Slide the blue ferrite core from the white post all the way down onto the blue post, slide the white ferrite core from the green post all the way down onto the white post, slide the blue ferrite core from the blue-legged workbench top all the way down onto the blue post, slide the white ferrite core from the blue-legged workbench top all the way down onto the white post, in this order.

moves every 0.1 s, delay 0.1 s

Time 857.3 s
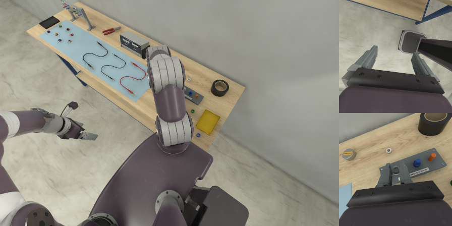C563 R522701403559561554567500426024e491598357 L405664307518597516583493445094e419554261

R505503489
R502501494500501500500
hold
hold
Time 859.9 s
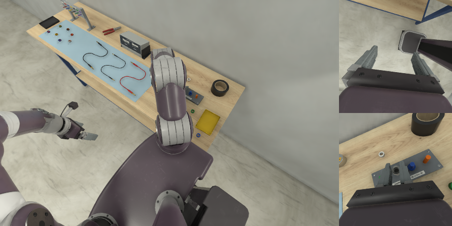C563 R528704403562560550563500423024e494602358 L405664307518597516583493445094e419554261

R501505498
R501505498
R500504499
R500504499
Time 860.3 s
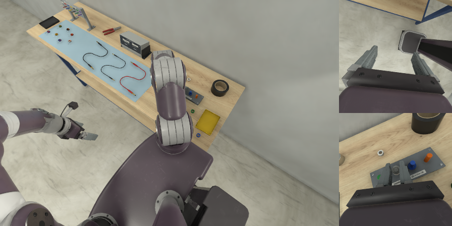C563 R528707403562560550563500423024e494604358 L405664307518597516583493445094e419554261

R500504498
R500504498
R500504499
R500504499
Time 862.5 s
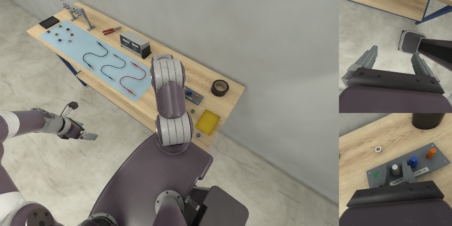C563 R528712403562560550563500423038e494609358 L405664307518597516583493445094e419554261

hold
hold
R499493495
R498487490
R498482478500503500500
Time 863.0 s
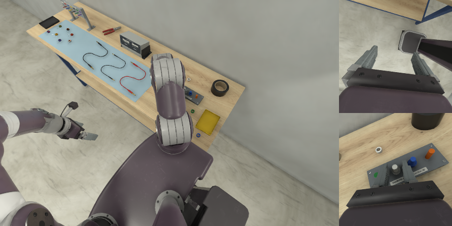C563 R528710402562560551563500423038e494608358 L405664307518597516583493445094e419554261

R500480465500506500500
R503483454500510501500
R505488448500515501500
R507493447500517500500
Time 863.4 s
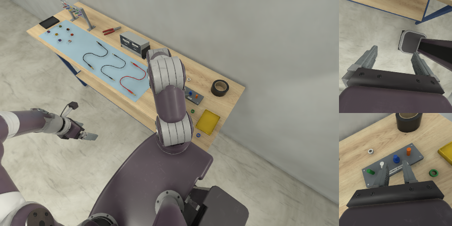C563 R528703386566561543554501416038e491599355 L405664307518597516583493445094e419554261

R508496449500518500500
R508499450499519500500
R509500450499519501500
R509501450499519501500
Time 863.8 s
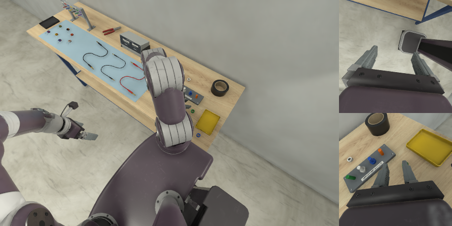C563 R531701364575562524531501405038e487596351 L405664307518597516583493445094e419554261

R509503450499519501500
R510504447499518501500
R510505446500517500500
R510507446500515500500
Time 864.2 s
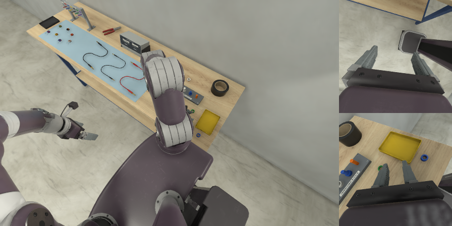C563 R535702342578563504504501400038e487597349 L405664307518597516583493445094e419554261

R510507450499512501500
R508506461
R506505473
R504504485500501500500
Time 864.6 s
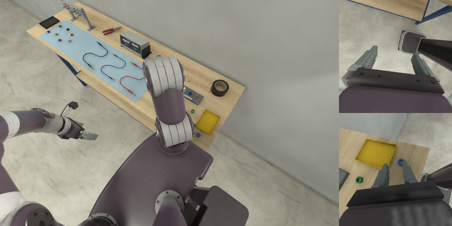C563 R539705324577563493491500400038e488602347 L405664307518597516583493445094e419554262

R502503493
R501501496
hold
hold
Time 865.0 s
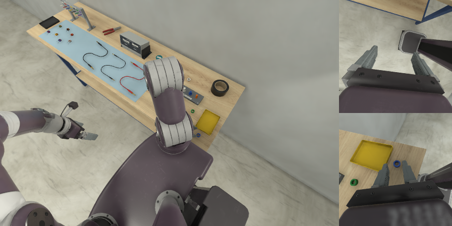C563 R540707321577563492490500401038e488604346 L405664307518597516583493445094e419554262

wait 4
R505502498
R510506497
R515512497
R518516497
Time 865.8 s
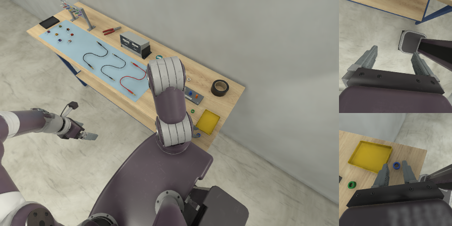C563 R543709321577563492490500401038e492606346 L405664307519597516583493445094e419554262

R516515497
R510511497
R504506498
R501503499
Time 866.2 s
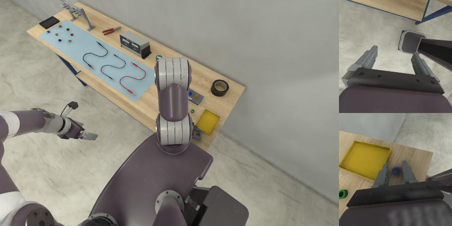C563 R548715320577563492490500401038e501613346 L405664307518597516583493445094e419554261

hold
hold
hold
R501501499
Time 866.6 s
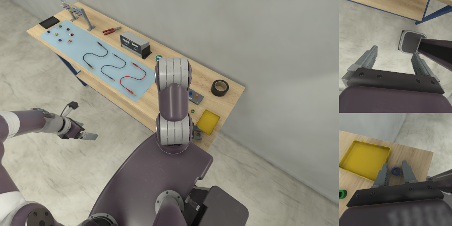C563 R549715320577563492490500401038e502614346 L405664307518597516583493445094e419554262

R501502500
R502502500501500500462
hold
hold
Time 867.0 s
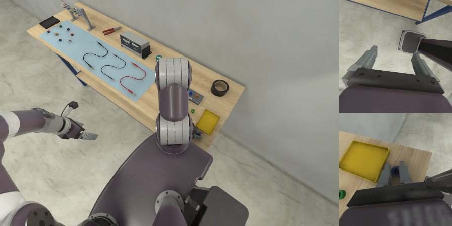C563 R549715320578563492490500401023e503614347 L405664308519597516583493445094e420554262

hold
R501499501
R502493501 L501499499
R500486504
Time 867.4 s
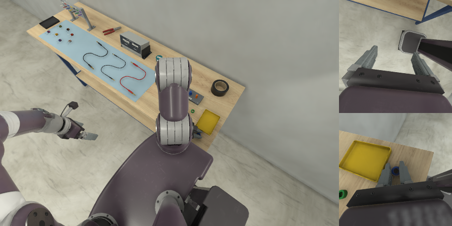C563 R549715320577563492490500401024e502613346 L405664307518597516583493445094e419554262

R497480513500499500500
R494479526500496499500
R492482539500492499500
R491485546500488500500
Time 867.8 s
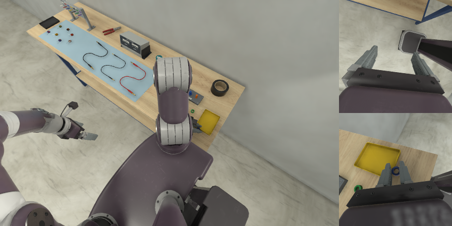C563 R547707329577563496495501400024e500605348 L405664307518597516583493445094e419554262

R491488549500485500500
R492490548500483499500
R492492545500482499500
R491494543501482500500
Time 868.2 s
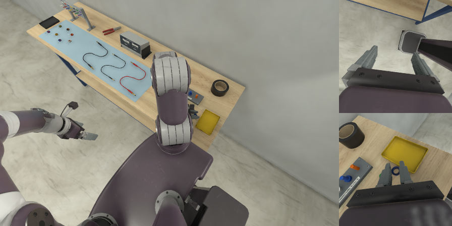C563 R543703350577563513518499402024e497598350 L405664307518597516583493445094e419554261

R491494544501482500500
R491495546501483500500
R490497548500483500500
R490498548500485500500
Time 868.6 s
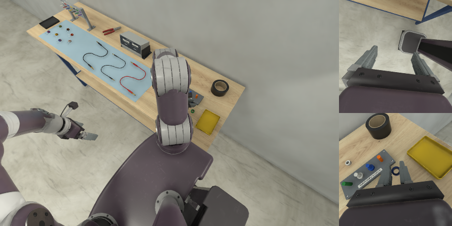C563 R539701371571563533542500409024e497596351 L405664307518597516583493445094e419554261

R491500547501488501500
R492501539501491501500
R494502527
R496503515
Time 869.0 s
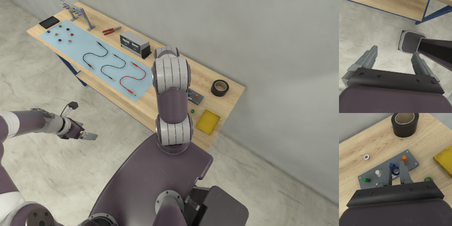C563 R535702390564563544556500417024e498596354 L405664307518597516583493445094e419554261

R498502507
hold
R500499499
hold
hold
